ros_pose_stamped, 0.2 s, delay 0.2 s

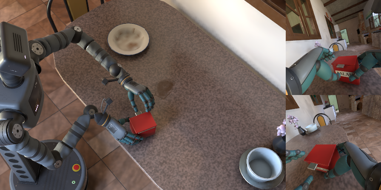R 513 22 44, 71 39 -59, 48 -88 0, 94, tips 15 -7 124, 21 104 125, 4 101 125, -12 101 122, -28 100 104. L 534 100 94, 36 -66 -67, -72 26 -65, 60, tips 15 -9 124, 21 -84 126, 4 -84 125, -12 -85 122, -28 -87 109. Camera 584 -784 1598, -3 54 -84, 100 8 2
right_pose: {position: {x: 0.5130, y: 0.0224, z: 0.0442}, orientation: {x: -0.863, y: -0.222, z: -0.440, w: 0.113}}
right_gripper: {position: 0.0940}
right_thumb: {thumb_x: 0.0152, thumb_y: -0.0065, thumb_z: 0.1242}
right_index: {index_x: 0.0210, index_y: 0.1043, index_z: 0.1245}
right_middle: {middle_x: 0.0040, middle_y: 0.1006, middle_z: 0.1253}
right_ring: {ring_x: -0.0125, ring_y: 0.1007, ring_z: 0.1217}
right_little: {little_x: -0.0281, little_y: 0.1001, little_z: 0.1044}
left_pose: {position: {x: 0.5345, y: 0.0996, z: 0.0935}, orientation: {x: 0.448, y: -0.795, z: 0.409, w: 0.006}}
left_gripper: {position: 0.0600}
left_thumb: {thumb_x: 0.0147, thumb_y: -0.0092, thumb_z: 0.1242}
left_index: {index_x: 0.0210, index_y: -0.0841, index_z: 0.1256}
left_middle: {middle_x: 0.0041, middle_y: -0.0843, middle_z: 0.1254}
left_ring: {ring_x: -0.0124, ring_y: -0.0853, ring_z: 0.1216}
left_little: {little_x: -0.0276, little_y: -0.0870, little_z: 0.1090}

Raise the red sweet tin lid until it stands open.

right_pose: {position: {x: 0.5129, y: 0.0225, z: 0.0442}, orientation: {x: -0.863, y: -0.223, z: -0.439, w: 0.113}}
right_gripper: {position: 0.0616}
right_thumb: {thumb_x: 0.0157, thumb_y: 0.0191, thumb_z: 0.1251}
right_index: {index_x: 0.0210, index_y: 0.0868, index_z: 0.1265}
right_middle: {middle_x: 0.0040, middle_y: 0.0914, middle_z: 0.1253}
right_ring: {ring_x: -0.0125, ring_y: 0.0915, ring_z: 0.1216}
right_little: {little_x: -0.0271, little_y: 0.0937, little_z: 0.1081}
left_pose: {position: {x: 0.5447, y: 0.0812, z: 0.0924}, orientation: {x: 0.449, y: -0.795, z: 0.408, w: 0.007}}
left_thumb: {thumb_x: 0.0145, thumb_y: -0.0096, thumb_z: 0.1244}
left_index: {index_x: 0.0209, index_y: -0.0843, index_z: 0.1256}
left_ring: {ring_x: -0.0124, ring_y: -0.0851, ring_z: 0.1216}
left_little: {little_x: -0.0280, little_y: -0.0868, little_z: 0.1087}
